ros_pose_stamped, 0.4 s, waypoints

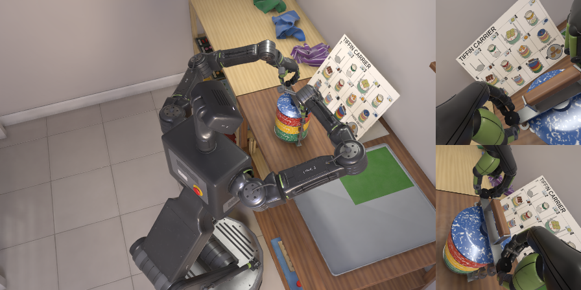R 498 -49 1038, -1 0 -100, 93 36 -1, 21, tips 15 27 124, 23 63 125, 6 63 125, -10 43 57, -22 41 52. L 572 112 1040, 0 1 -100, -93 38 0, 24, tips 16 -29 123, 24 -69 125, 6 -68 125, -9 -40 63, -22 -39 57. Base. Camera -470 -662 2286, 38 47 -80, 74 -67 -4
right_pose: {position: {x: 0.4978, y: -0.0491, z: 1.0376}, orientation: {x: -0.564, y: -0.826, z: 0.004, w: 0.004}}
right_gripper: {position: 0.0206}
right_thumb: {thumb_x: 0.0149, thumb_y: 0.0273, thumb_z: 0.1242}
right_index: {index_x: 0.0234, index_y: 0.0631, index_z: 0.1247}
right_middle: {middle_x: 0.0063, middle_y: 0.0628, middle_z: 0.1249}
right_ring: {ring_x: -0.0103, ring_y: 0.0426, ring_z: 0.0574}
right_little: {little_x: -0.0218, little_y: 0.0414, little_z: 0.0522}
left_pose: {position: {x: 0.5721, y: 0.1125, z: 1.0402}, orientation: {x: -0.559, y: 0.829, z: 0.003, w: 0.002}}
left_gripper: {position: 0.0238}
left_thumb: {thumb_x: 0.0162, thumb_y: -0.0294, thumb_z: 0.1234}
left_index: {index_x: 0.0236, index_y: -0.0686, index_z: 0.1250}
left_middle: {middle_x: 0.0059, middle_y: -0.0679, middle_z: 0.1247}
left_ring: {ring_x: -0.0094, ring_y: -0.0403, ring_z: 0.0634}
left_little: {little_x: -0.0217, little_y: -0.0391, little_z: 0.0569}
base: {forward: 0.0000, left: 0.0000, turn_left: 0.000}

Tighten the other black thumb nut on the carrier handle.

right_pose: {position: {x: 0.4980, y: -0.0497, z: 1.0376}, orientation: {x: -0.564, y: -0.826, z: 0.005, w: 0.004}}
right_gripper: {position: 0.0056}
right_thumb: {thumb_x: 0.0157, thumb_y: 0.0377, thumb_z: 0.1222}
right_index: {index_x: 0.0226, index_y: 0.0587, index_z: 0.1237}
right_middle: {middle_x: 0.0063, middle_y: 0.0576, middle_z: 0.1232}
right_ring: {ring_x: -0.0103, ring_y: 0.0426, ring_z: 0.0558}
right_little: {little_x: -0.0211, little_y: 0.0413, little_z: 0.0520}
left_pose: {position: {x: 0.5737, y: 0.1115, z: 1.0406}, orientation: {x: -0.778, y: 0.628, z: -0.002, w: 0.003}}
left_gripper: {position: 0.0056}
left_thumb: {thumb_x: 0.0169, thumb_y: -0.0464, thumb_z: 0.1185}
left_index: {index_x: 0.0225, index_y: -0.0603, index_z: 0.1229}
left_middle: {middle_x: 0.0057, middle_y: -0.0598, middle_z: 0.1220}
left_ring: {ring_x: -0.0098, ring_y: -0.0407, ring_z: 0.0622}
left_little: {little_x: -0.0203, little_y: -0.0395, little_z: 0.0562}
